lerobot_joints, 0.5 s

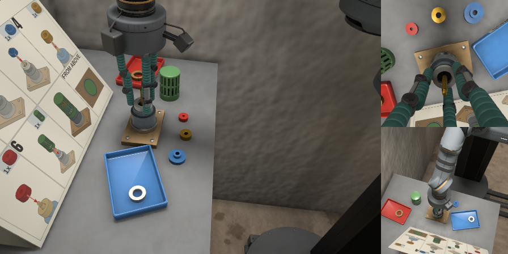R joints 19 -8 46 110 -7 27 -47, 559 -119 88, 0 0 -100, -49 87 0, 38. Torso joints 851. Base. Camera 438 352 485, 2 -71 -70, -99 -9 7
{"j1.pos": 18.9, "j2.pos": -8.1, "j3.pos": 46.1, "j4.pos": 110.1, "j5.pos": -7.3, "j6.pos": 27.5, "j7.pos": -47.0, "grip.pos": 30, "t1.pos": 850.8, "forward.pos": 0.0, "left.pos": 0.0, "turn_left.pos": 0.0}

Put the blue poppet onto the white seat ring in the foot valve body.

{"j1.pos": 18.9, "j2.pos": -8.1, "j3.pos": 46.0, "j4.pos": 110.3, "j5.pos": -7.3, "j6.pos": 27.4, "j7.pos": -47.0, "grip.pos": 40, "t1.pos": 850.7, "forward.pos": 0.0, "left.pos": 0.1, "turn_left.pos": 0.0}
